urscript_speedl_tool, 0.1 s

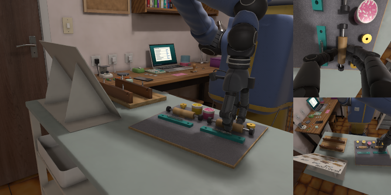R 269 288 674, 0 100 0, 66 0 75, 21, tips 0 -23 176, 15 21 178, -15 21 178. Base. Camera 319, 0 29 96, 100 0 0

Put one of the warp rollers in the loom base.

speedl(in_tool([0.000, 0.000, 0.000, 0.00, 0.00, 0.00]), a=5)
rq_move(246)
set_thumb([0.000, 0.000, 0.000])
set_index([0.000, 0.000, 0.000])
set_middle([0.000, 0.000, 0.000])
set_base([0.000, 0.000, 0.00])
